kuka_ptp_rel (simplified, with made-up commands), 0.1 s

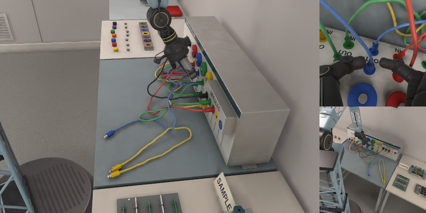R joints 10 69 -9 107 7 -24 -94, 708 -259 949, 41 -29 -86, 30 94 -17, 26, tips 0 -26 157, 30 125 157, 0 24 160, -30 125 157. Torso joints 859. Camera 34 -1026 1566, 44 65 -62, 84 -54 3

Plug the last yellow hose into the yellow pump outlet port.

PTP_REL {A1 -0.17, A2 -0.69, A3 -0.07, A4 0.87, A5 -0.03, A6 -0.17, A7 0.09}
GRIP(27.2)
